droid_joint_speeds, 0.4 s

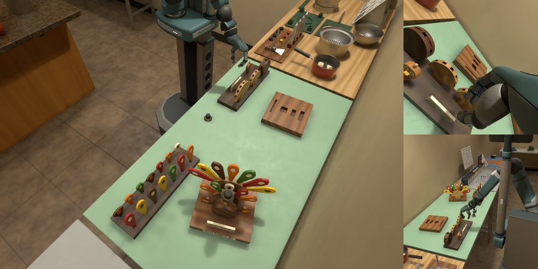R joints -85 21 123 -2 -17, 97 508 162, 17 2 -98, -15 99 0, 25, tips 15 27 124, 21 67 126, 4 67 125. Torso joints 728. Base. Camera 975 1093 920, -44 -41 -80, -69 72 1

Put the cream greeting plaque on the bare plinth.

[0.00, 0.54, -0.12, -0.42, 0.00, 0.74, 0.000, 0.000, 0.000, 0.000, 0.000, 0.000, 0.000, 0.000, 0.000, 0.000, 0.000, 0.000, 0.000]
